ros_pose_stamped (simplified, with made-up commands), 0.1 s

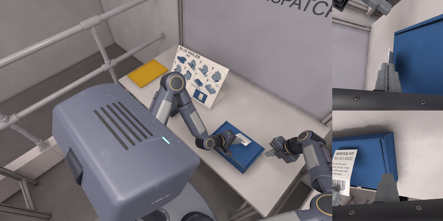R 564 -128 950, -14 34 -93, -2 -94 -34, 0. L 514 10 958, 81 -37 -46, -50 -2 -87, 0. Base. Camera 12 -128 1831, 32 51 -80, 77 -63 -9
right_pose: {position: {x: 0.5635, y: -0.1275, z: 0.9498}, orientation: {x: -0.982, y: -0.001, z: 0.070, w: 0.175}}
right_gripper: {position: 0.0000}
left_pose: {position: {x: 0.5140, y: 0.0098, z: 0.9581}, orientation: {x: -0.538, y: 0.663, z: -0.467, w: 0.229}}
left_gripper: {position: 0.0001}
base: {forward: 0.0000, left: 0.0000, turn_left: 0.000}

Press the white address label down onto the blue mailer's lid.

right_pose: {position: {x: 0.5647, y: -0.1069, z: 0.9460}, orientation: {x: -0.982, y: -0.001, z: 0.070, w: 0.174}}
right_gripper: {position: 0.0003}
left_pose: {position: {x: 0.5040, y: 0.0084, z: 0.9414}, orientation: {x: -0.538, y: 0.663, z: -0.467, w: 0.229}}
base: {forward: -0.0001, left: -0.0001, turn_left: 0.000}
